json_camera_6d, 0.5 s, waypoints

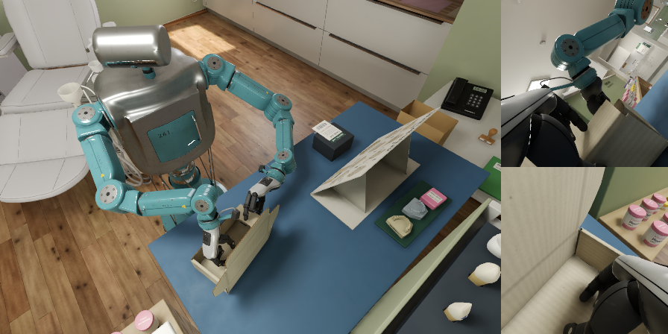R -70 277 907, 48 48 73, -45 85 -27, 21, tips 15 22 124, 15 72 125, 6 43 75. L 4 159 935, -26 96 11, 53 4 85, 34, tips 14 -13 124, 15 -79 125, 6 -44 74. Base. Camera 898, -6 -63 -77
{"right": {"position": [-0.070, 0.277, 0.907], "rotation": [0.755, 0.200, -0.624, -0.448, 0.853, -0.269], "gripper": 0.021, "thumb": [0.015, 0.022, 0.124], "index": [0.015, 0.072, 0.125], "middle": [0.006, 0.043, 0.075]}, "left": {"position": [0.004, 0.159, 0.935], "rotation": [-0.810, -0.279, 0.517, 0.527, 0.043, 0.849], "gripper": 0.034, "thumb": [0.014, -0.013, 0.124], "index": [0.015, -0.079, 0.125], "middle": [0.006, -0.044, 0.074]}, "base": [0.000, 0.000, 0.000]}

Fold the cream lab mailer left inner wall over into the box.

{"right": {"position": [-0.069, 0.284, 0.921], "rotation": [0.757, 0.217, -0.616, -0.452, 0.855, -0.254], "gripper": 0.027, "thumb": [0.015, 0.022, 0.124], "index": [0.013, 0.085, 0.126], "middle": [0.006, 0.043, 0.075]}, "left": {"position": [-0.003, 0.176, 0.934], "rotation": [-0.811, -0.282, 0.512, 0.526, 0.030, 0.850], "gripper": 0.031, "thumb": [0.015, -0.015, 0.124], "index": [0.015, -0.079, 0.125], "middle": [0.006, -0.044, 0.074]}, "base": [0.000, 0.000, 0.000]}
